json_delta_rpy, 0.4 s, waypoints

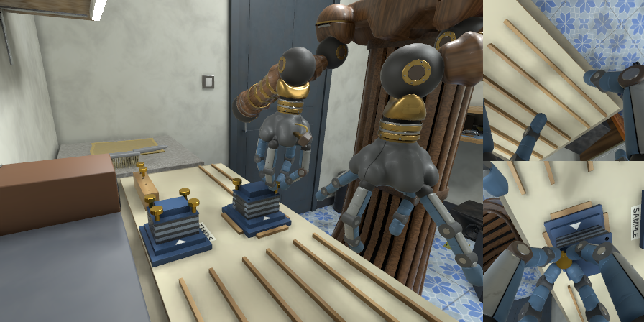R 578 144 127, 7 -6 -100, 51 -85 9, 20, tips 0 -19 177, 20 -1 179, 1 20 179, -19 0 178. L 531 409 115, 0 0 -100, -100 -6 0, 88, tips 0 54 179, 146 0 158, 0 -54 179, -146 0 157. Camera 951 687 391, -42 -85 -31, -90 44 2

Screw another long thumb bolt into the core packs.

{"right": {"position": {"x": 0.2, "y": -0.8, "z": 0.2}, "rotation": {"roll": 1.2, "pitch": -0.9, "yaw": -14.6}, "grip": 0.02, "thumb": {"thumb_x": 0.0, "thumb_y": 7.6, "thumb_z": -3.4}, "index": {"index_x": -14.9, "index_y": 2.8, "index_z": -7.9}, "middle": {"middle_x": -2.9, "middle_y": -14.2, "middle_z": -8.1}, "ring": {"ring_x": 11.7, "ring_y": -2.7, "ring_z": -6.2}}, "left": {"position": {"x": 0.8, "y": -0.7, "z": 0.0}, "rotation": {"roll": -0.2, "pitch": 0.1, "yaw": 0.0}, "thumb": {"thumb_x": 0.0, "thumb_y": -0.3, "thumb_z": 0.1}, "index": {"index_x": 0.6, "index_y": 0.0, "index_z": -0.4}, "middle": {"middle_x": 0.0, "middle_y": 0.3, "middle_z": 0.2}, "ring": {"ring_x": 0.2, "ring_y": 0.0, "ring_z": 0.7}}}
